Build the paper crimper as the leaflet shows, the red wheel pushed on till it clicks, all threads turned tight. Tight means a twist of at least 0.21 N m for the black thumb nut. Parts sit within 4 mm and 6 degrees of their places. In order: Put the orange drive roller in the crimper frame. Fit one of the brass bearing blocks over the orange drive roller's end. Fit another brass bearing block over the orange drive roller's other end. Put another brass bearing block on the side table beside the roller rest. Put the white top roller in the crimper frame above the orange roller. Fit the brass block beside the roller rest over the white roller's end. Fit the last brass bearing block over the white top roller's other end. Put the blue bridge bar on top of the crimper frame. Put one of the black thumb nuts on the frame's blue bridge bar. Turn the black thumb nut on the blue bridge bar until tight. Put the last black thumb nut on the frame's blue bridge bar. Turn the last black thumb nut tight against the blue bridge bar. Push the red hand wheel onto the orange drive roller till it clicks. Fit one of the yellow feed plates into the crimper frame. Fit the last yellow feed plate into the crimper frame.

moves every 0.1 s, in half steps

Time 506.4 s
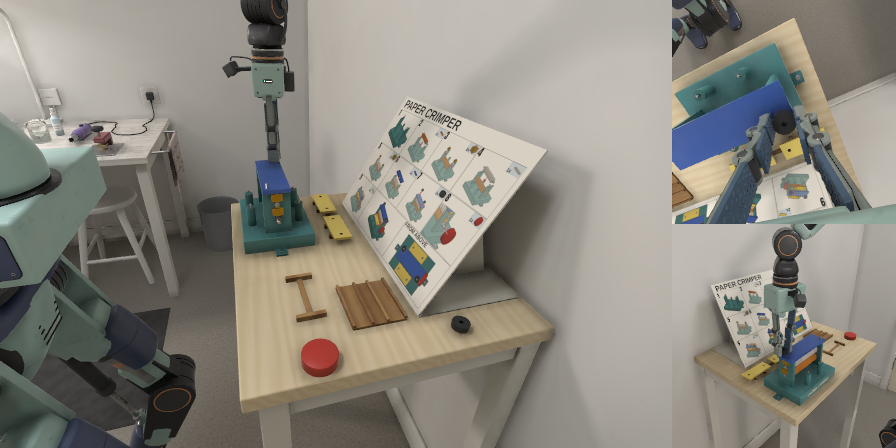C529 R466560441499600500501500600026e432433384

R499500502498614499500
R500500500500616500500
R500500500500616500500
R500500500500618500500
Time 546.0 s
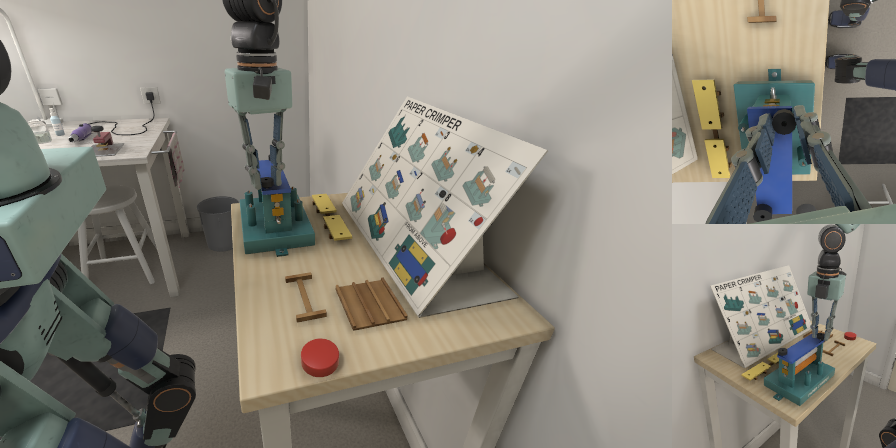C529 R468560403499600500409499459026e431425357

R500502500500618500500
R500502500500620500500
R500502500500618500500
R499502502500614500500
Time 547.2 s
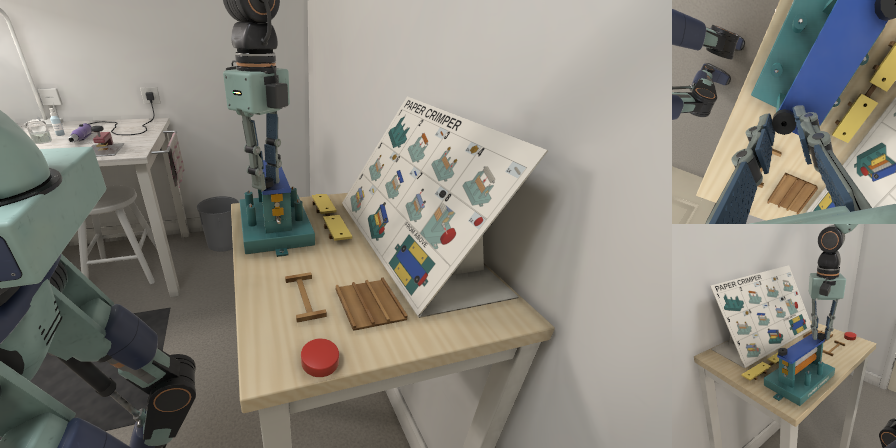C529 R468560403500600500561500579026e422424369

R500502500500616500500
R500502500500614500500
R500502500500616500500
R500502500500618500500
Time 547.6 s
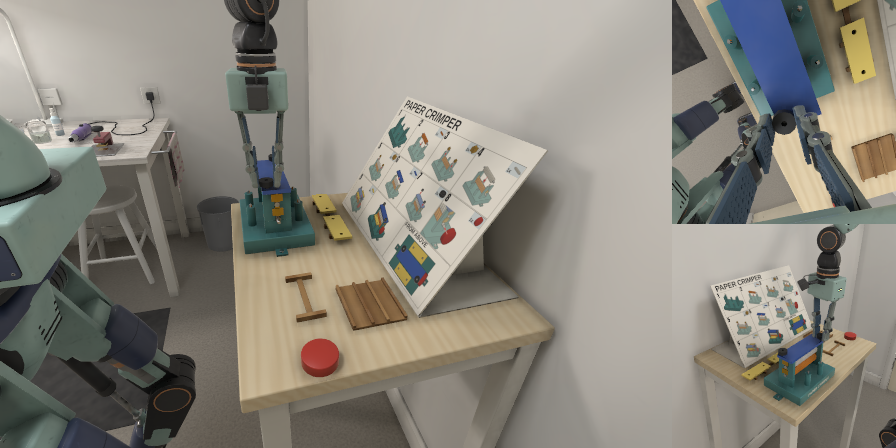C529 R468560403500600500600500504026e419424372

R500502500500618500500
R500502500500616500500
R500502500500604500500
R500502500500560500500
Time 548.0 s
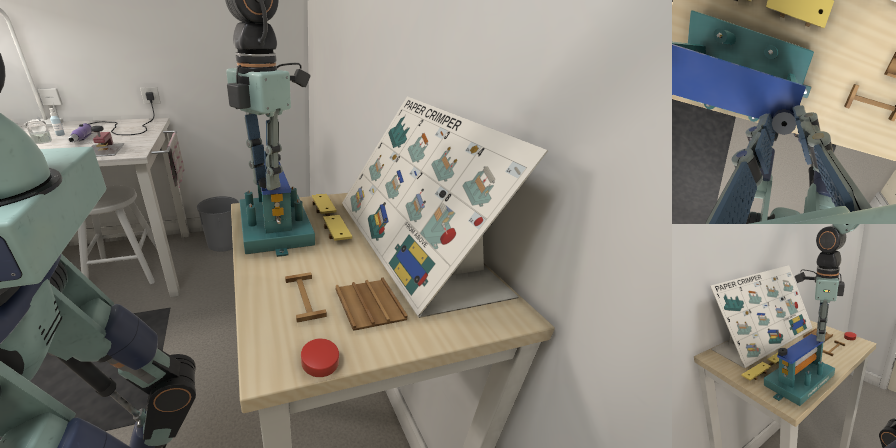C529 R468560403500600500568500427026e417424376

hold
R500502500500502500500
hold
R500502500500500500510
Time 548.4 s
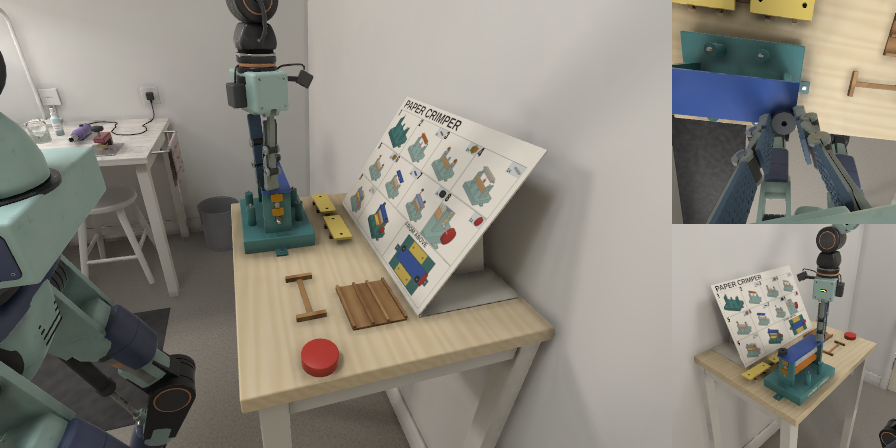C529 R468560403500600500561500421026e416424376

hold
hold
hold
R500498500500488500500
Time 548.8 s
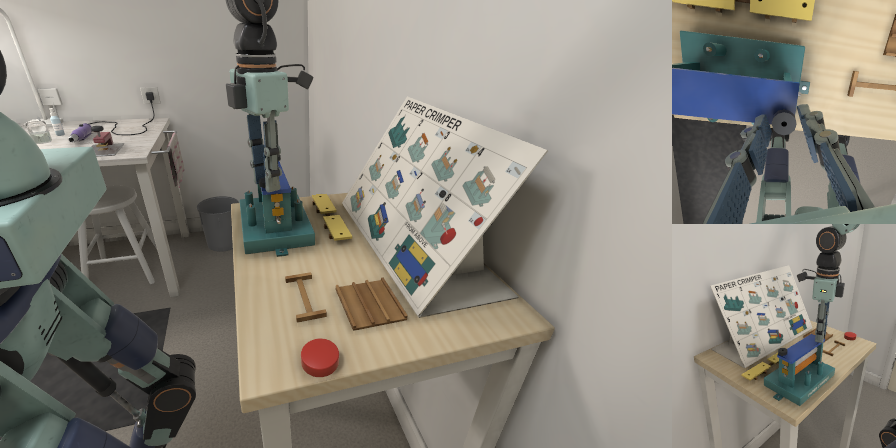C529 R468560403500600500561500421036e416425376

R500500500500444500500
R500500500500404500500
R500500500500386500500
R499500502500384500500
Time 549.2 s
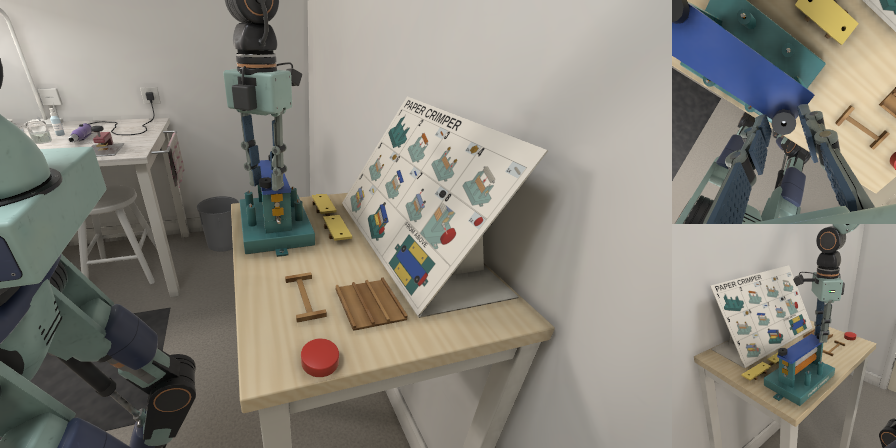C529 R468560403500600500595500470036e418424374

R500500500500386500500
R500500500500386500500
R498500499500386500500
R498500499500386500500
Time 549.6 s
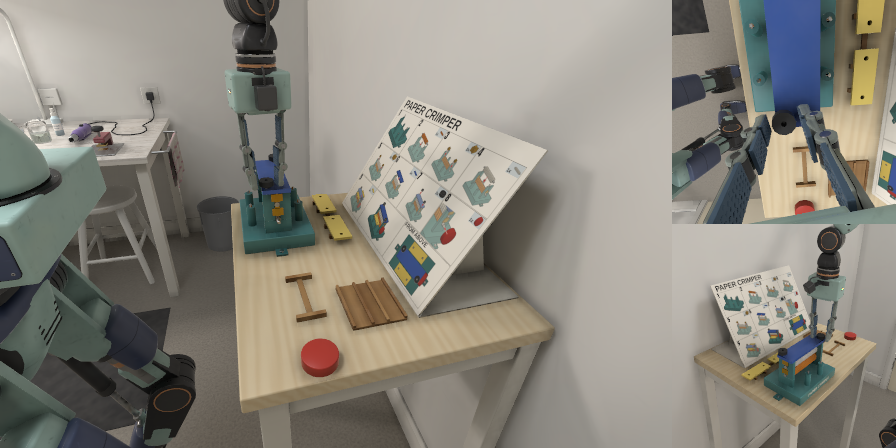C529 R468560403500600500584500554036e421424370

R500500500499384502500
R500500500499384502500
R501500498500382500500
R499500498500384500500
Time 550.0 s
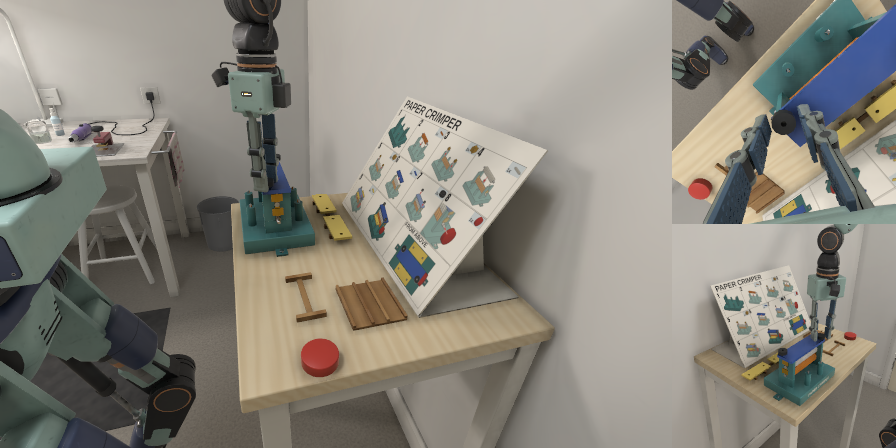C529 R468560403500600500511500599036e423424367

R500500500500386500500
R500500500500386500500
R501500498500384500500
R501500498500384500500
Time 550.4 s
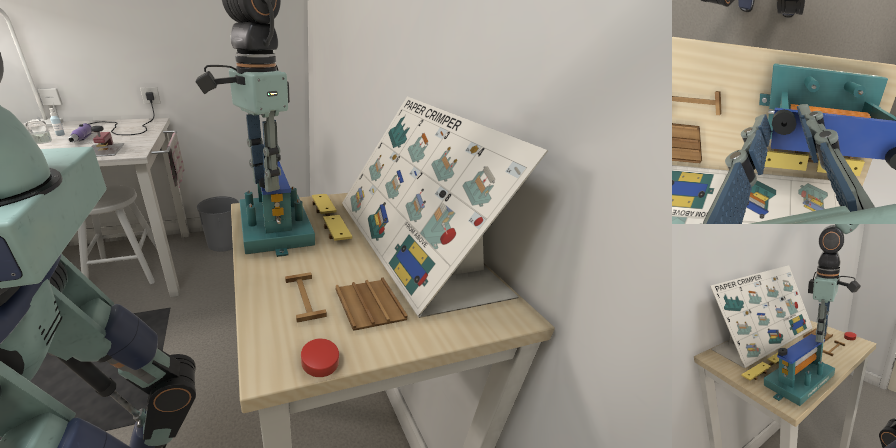C529 R468560403500600500430500572036e426424364

R500500500500386500500
R500500500499384502500
R502500501499384502500
R502500501500384500500
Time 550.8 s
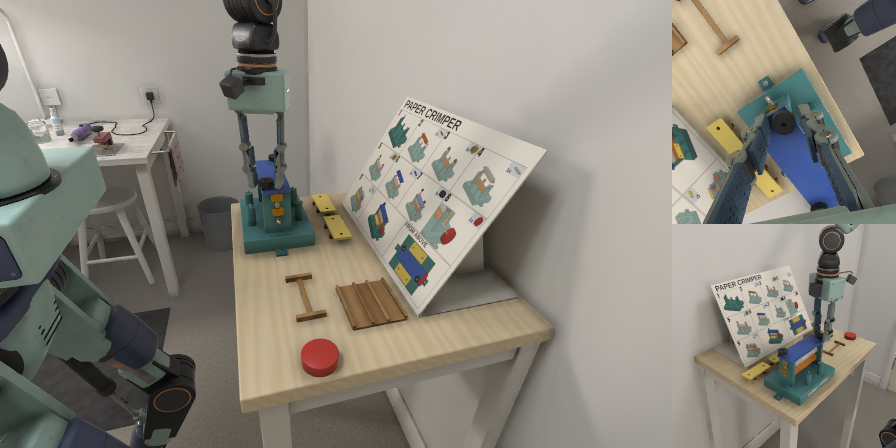C529 R468560403499600499400499492036e429425360

R500502500500384500500
R500500500500396500486
R502500501500438500500
hold
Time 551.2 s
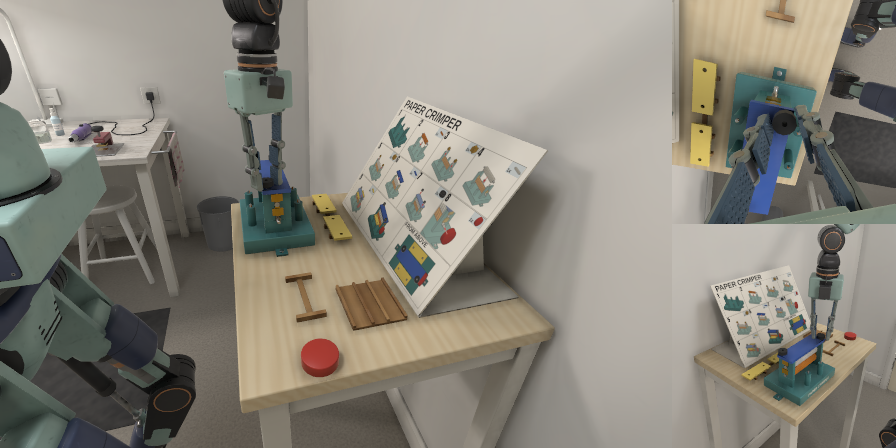C529 R468560403500600499429499429025e432425357

hold
R500500500500512500500
R500500500500554500496
R498500499500596500500
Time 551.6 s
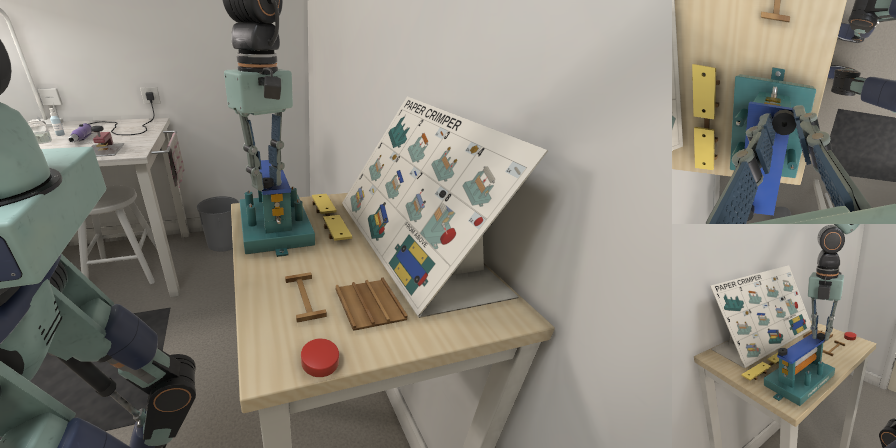C529 R468560403499600499418499442025e431425358

R498500501500612500500
R499500502500614500500
R499500502501614498500
R499500502501618498500
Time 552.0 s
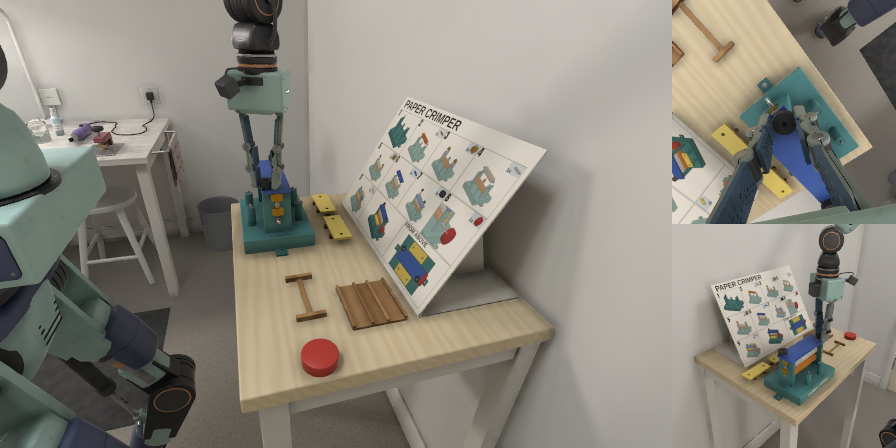C529 R468560403499600499403499525025e428424362

R499500502500616500500
R499500502500614500500
R499500502500614500500
R499500502500616500500
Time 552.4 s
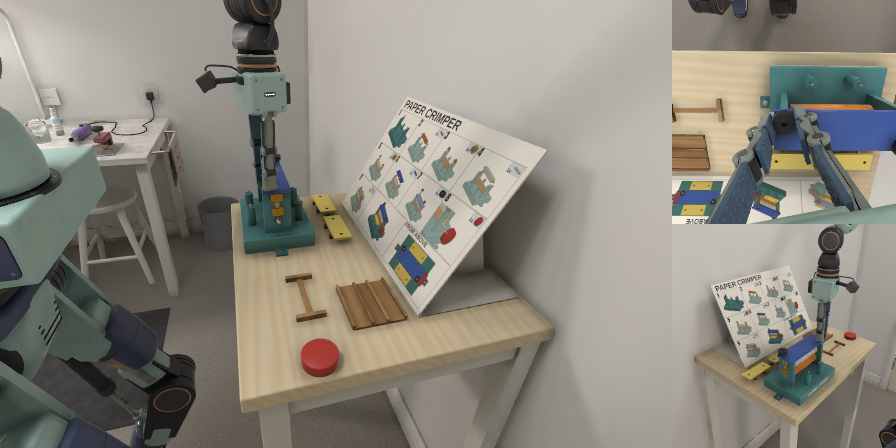C529 R468560403499600500457500590025e425424365

R499500502500616500500
R500500500498616499500
R500500500498616499500
R500500500498616499500
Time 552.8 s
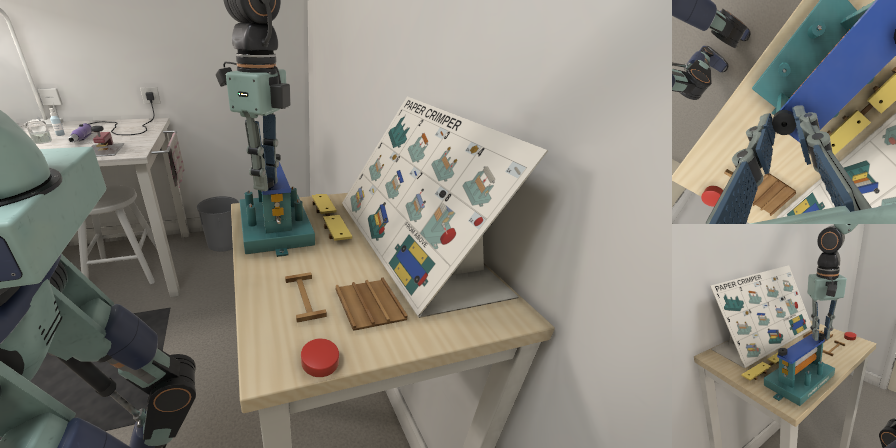C529 R468560403499600500543500590025e422424369

R500500500498616499500
R500500500500616500500
R500500500500614500500
R500500500498614499500
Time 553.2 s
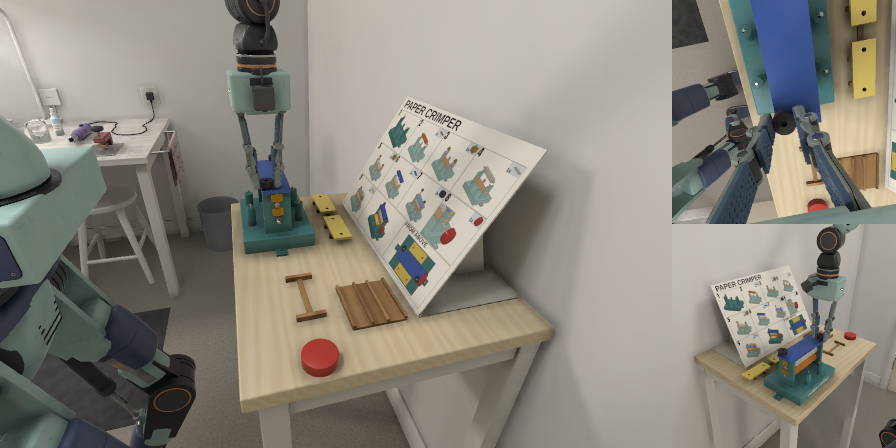C529 R468560403499600500597500524025e420424372

R500500500498616499500
R500500500500614500500e493502510
R500500500500614500500
R500500500500606500500
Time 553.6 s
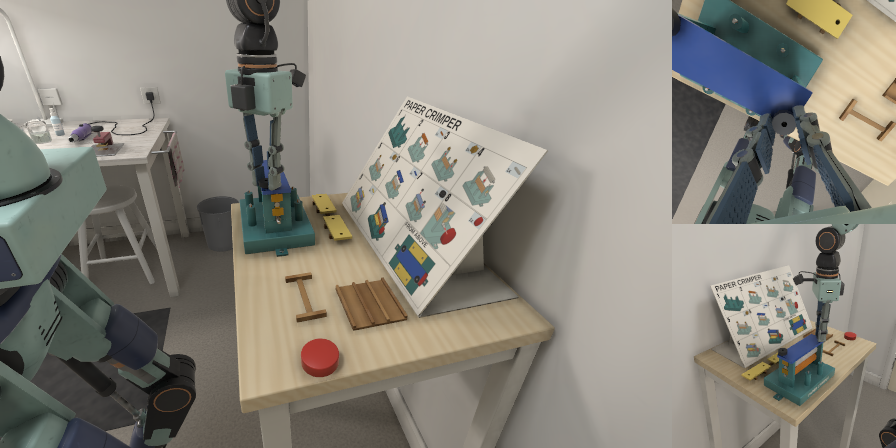C529 R468560403499600500581500441025e418425375

R500500500500562500500
R498500499500518500500
hold
hold
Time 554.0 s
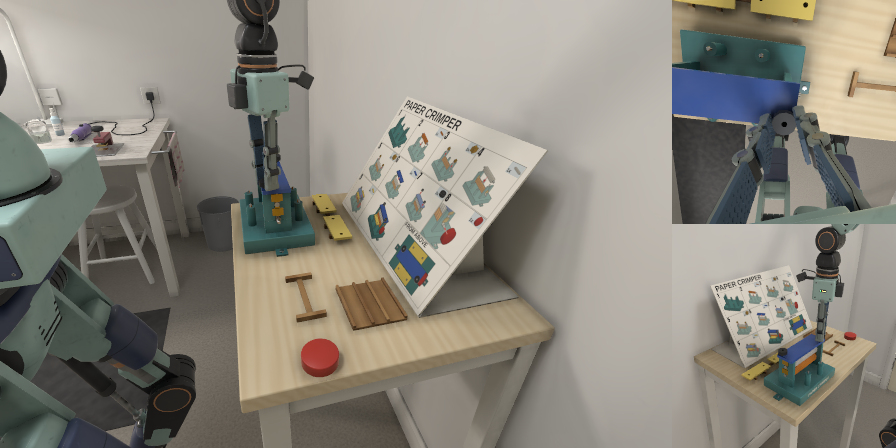C529 R468560403499600500561500421025e417425377

R498500499500500500511
hold
hold
hold
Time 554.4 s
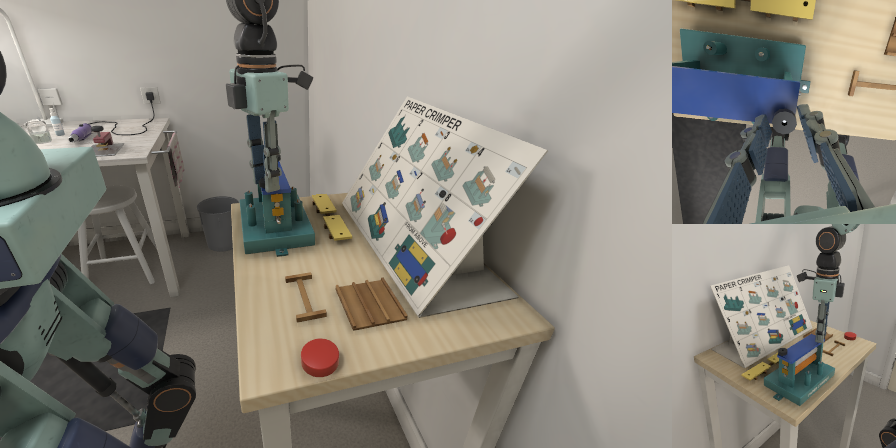C529 R468560403499600500561500421036e417425377

R502500501500488500500
R502500501500446500500
R500500500500404500500
R500500500500388500500
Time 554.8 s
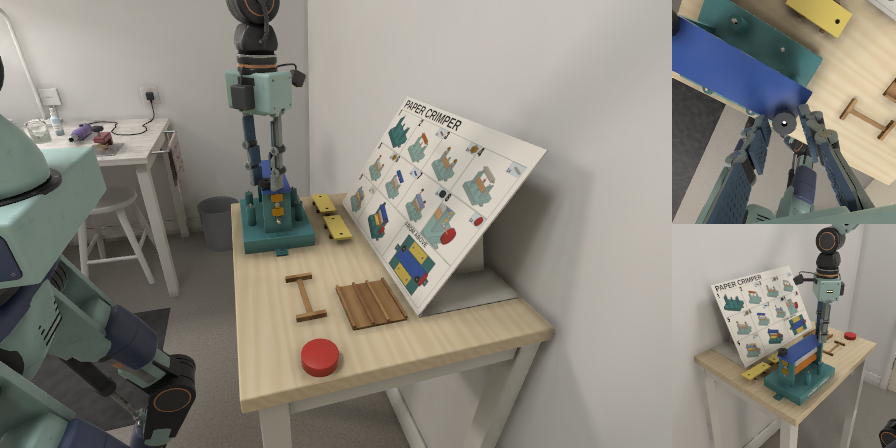C529 R468560403499600500592500460036e418424375

R498500499500386500500
R500500500500384500500
R500500500500382500500
R500500500500384500500
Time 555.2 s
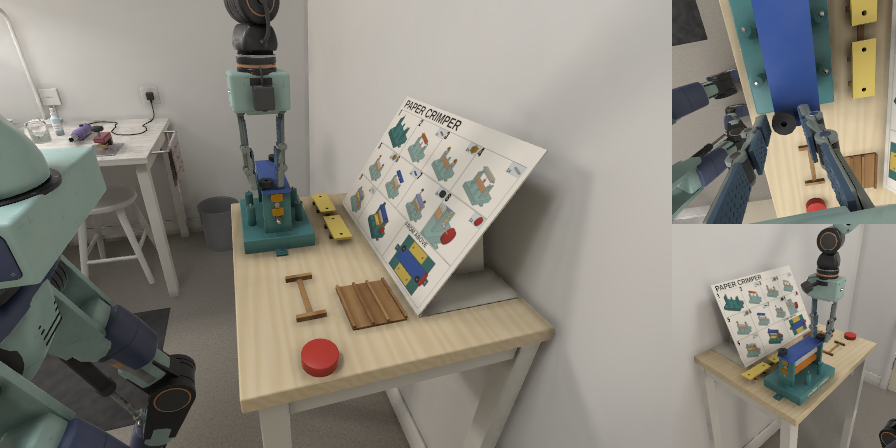C529 R468560403500600499589500545036e420424371

R498500499500388500500
R498500499499384502500
R501500498499386502500
R500500500500386500500
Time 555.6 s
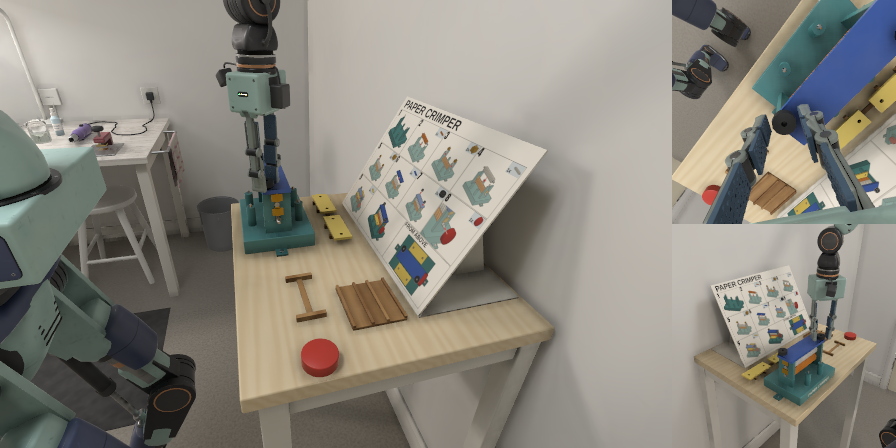C529 R468560403500600499522501597036e423424368

R500500500500384500500
R500500500499384502500
R501500498499384502500
R501500498500384500500
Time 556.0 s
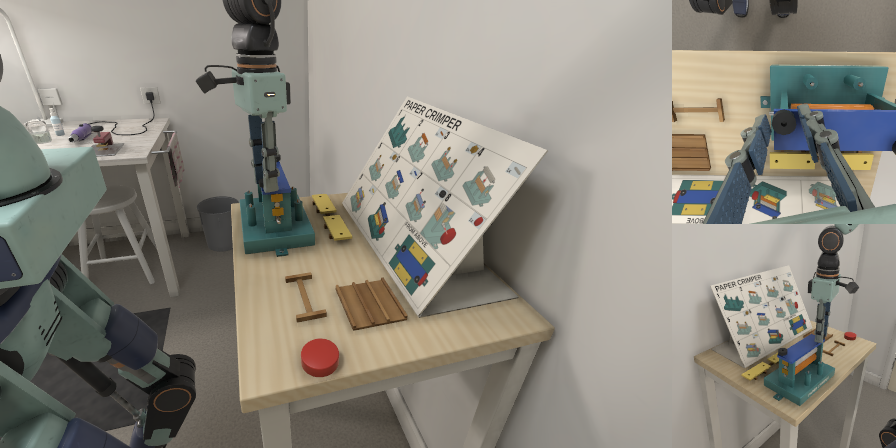C529 R468560403500600499438500579036e425424365

R500500500500386500500
R500500500500386500500
R502500501499384502500
R500500500499386502500
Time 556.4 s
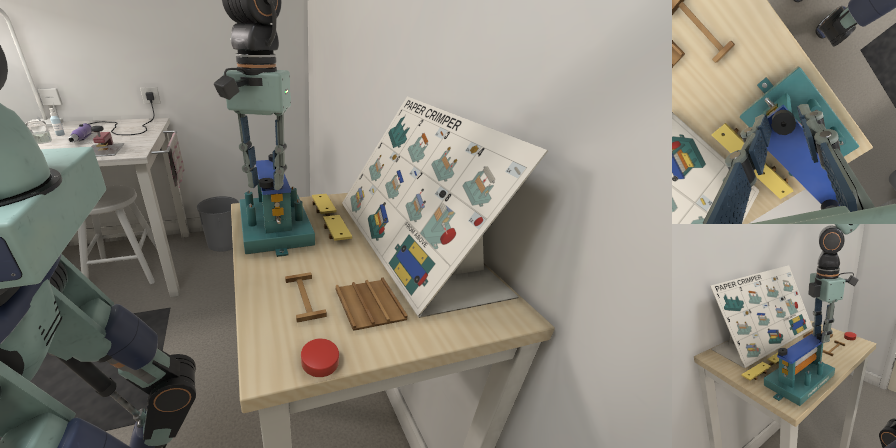C529 R468560403499600499400500504036e428425361

R502500501500386500500
R500502500500384500500
R500500500500396500485
R500500500500438500500
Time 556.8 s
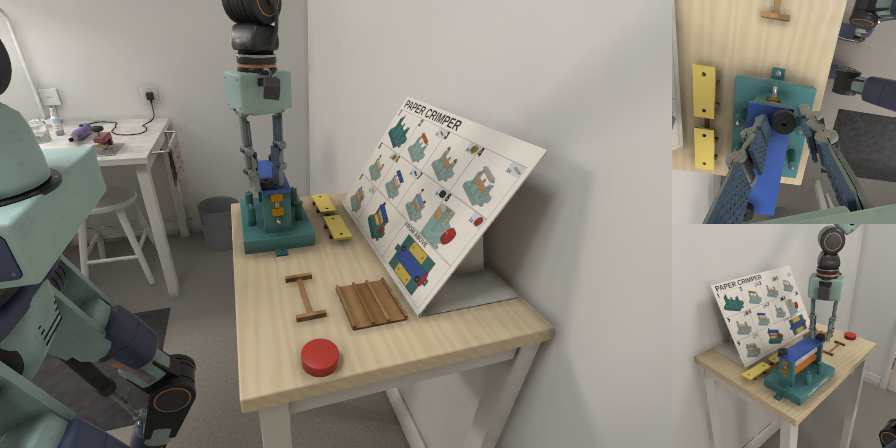C529 R468560403500600499427499431035e431425358

R500500500500480500500
R500500500
hold
hold
R500500500500512500495
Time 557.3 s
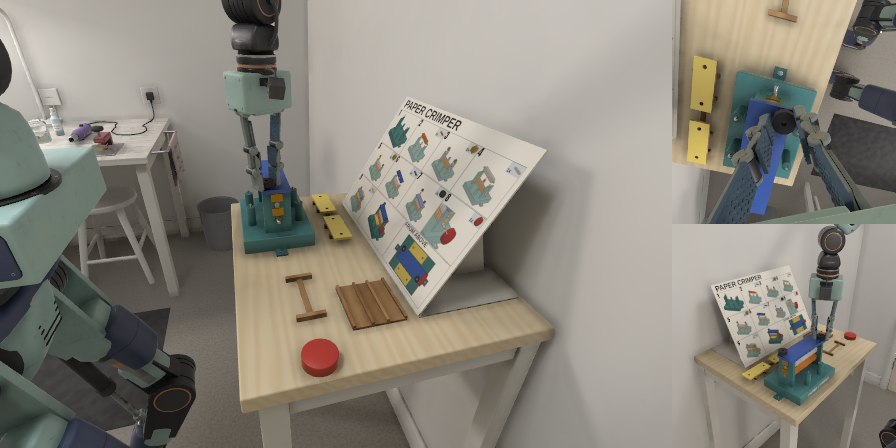C529 R468560403500600499430499429026e432426357

R500500500500554500500
R500500500500594500500
R498500499500614500500
R498500499500614500500
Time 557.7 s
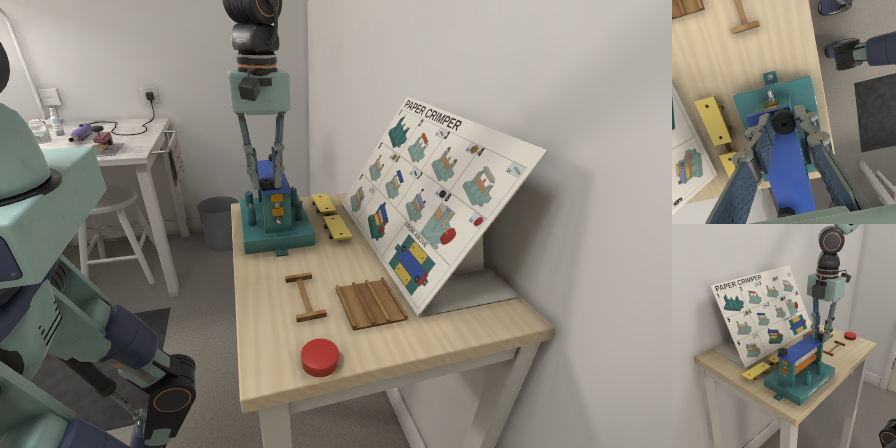C529 R468560403499600499402499482026e429425360

R498500499500614500500
R498500499500616500500
R498500499500614500500
R498500499500616500500
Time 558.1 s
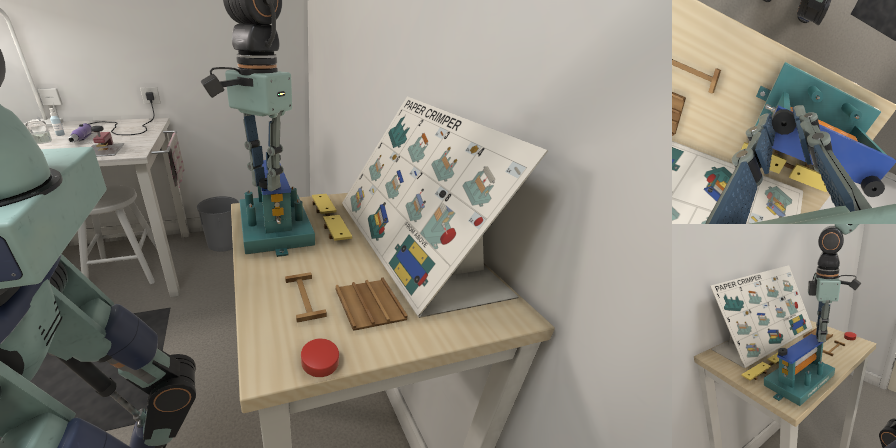C529 R468560403499600500423500563026e426424364

R498500499500616500500
R498500499500614500500
R498500501498614499500
R498500501498616499500
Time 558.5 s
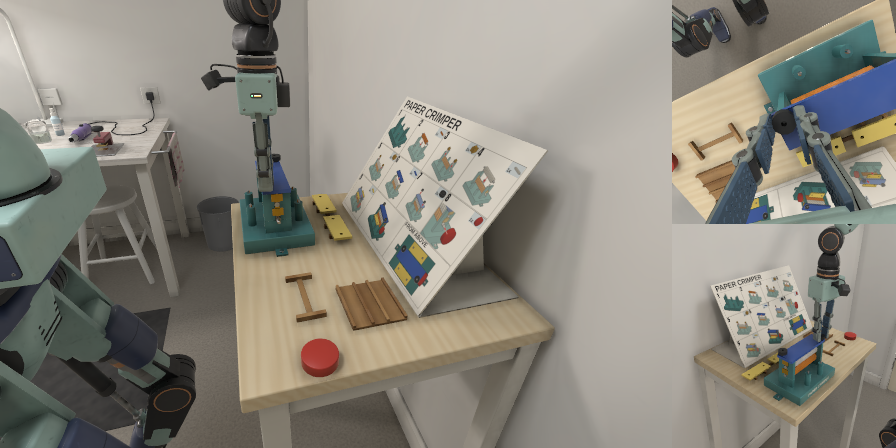C529 R468560403500600500500500600026e423424367

R498500501500616500500
R498500501500616500500
R499500502500616500500
R499500502500616500500
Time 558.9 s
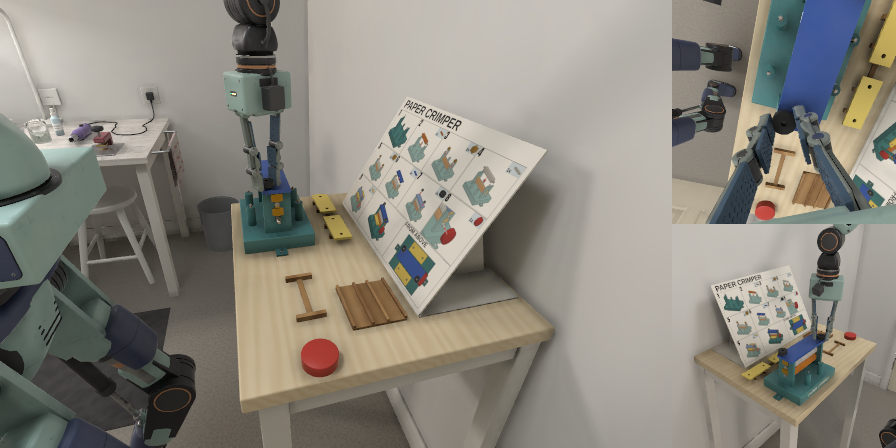C529 R468561403500600500578500563025e421424371

R499500502500614500500
R499500502500616500500
R499500502500616500500
R500500500500616500500
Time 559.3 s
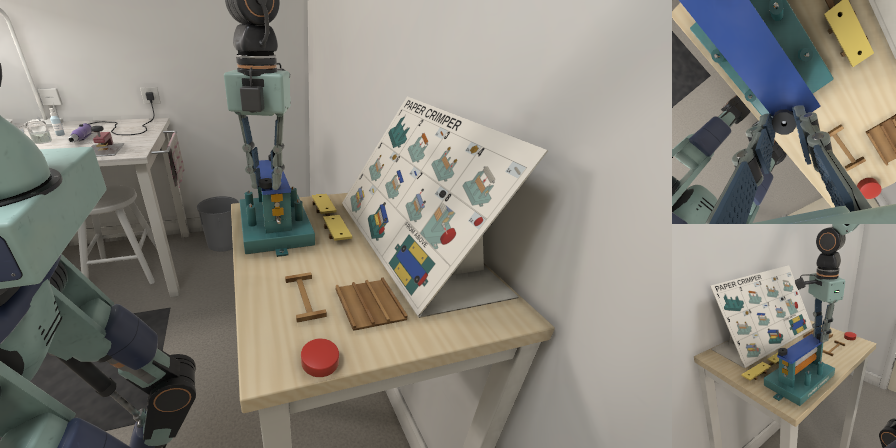C529 R468561403500600500598500480025e418424374

R500500500500614500500
R500500500500604500500
R500500500500562500500
R500500500500520500500
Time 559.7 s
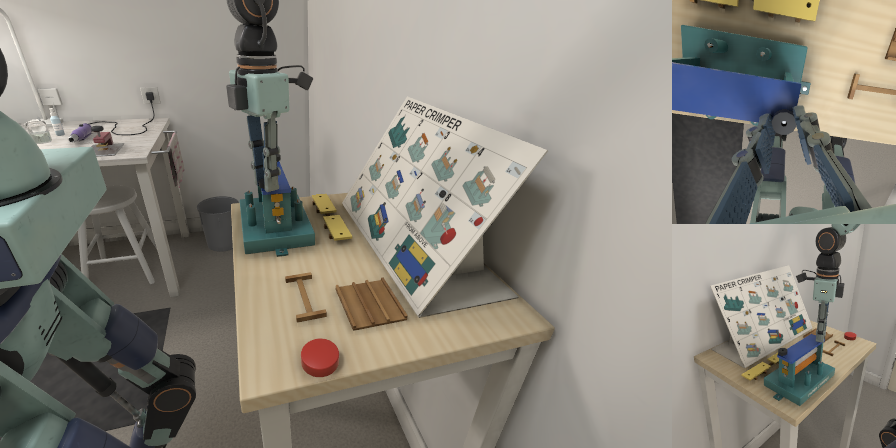C529 R468561403499600500563500422025e416425378

hold
hold
R500500500500500500510
hold
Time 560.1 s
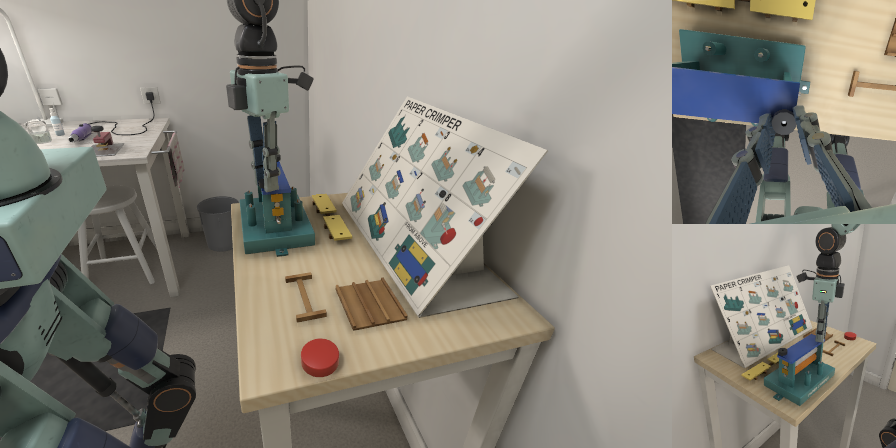C529 R468561403499600500561500421028e416425378

hold
hold
R500500500500488500500
R499500502500446500500
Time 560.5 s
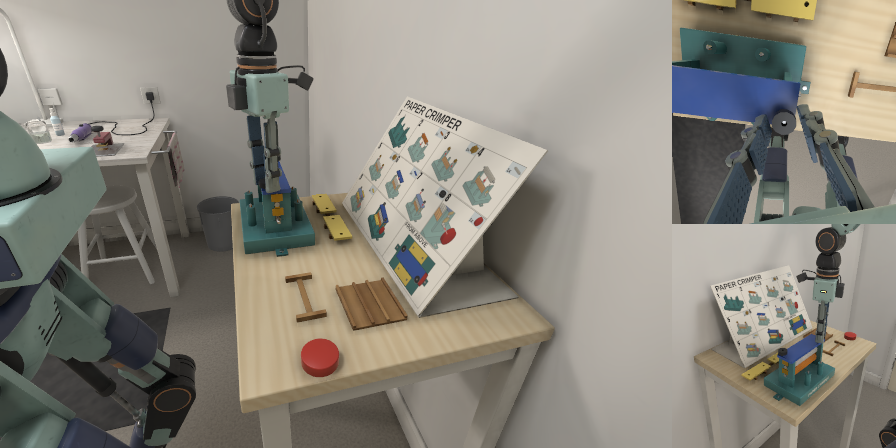C529 R468561403499600500564500423036e416425377

R500500500500404500500
R500500500500388500500
R498500499500384500500
R498500499500384500500
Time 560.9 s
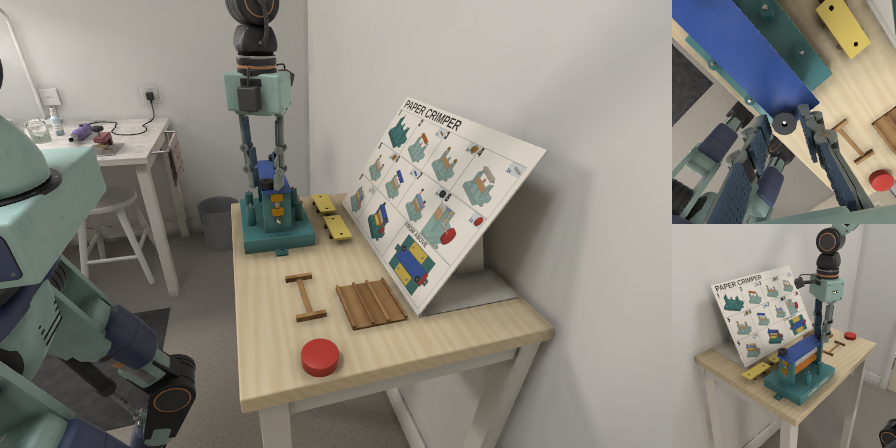C529 R468561403500600500600500492036e419424374

R500500500500384500500
R500500500500386500500
R500500500500384500500
R500500500500384500500
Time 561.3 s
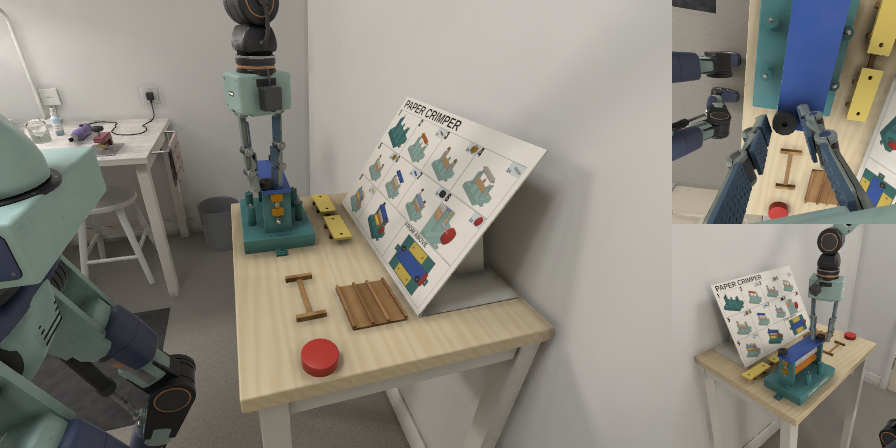C529 R467561403500600500570500572036e421424371

R500500500499386502500
R500500500499384502500
R501500498500386500500
R499500498500386500500
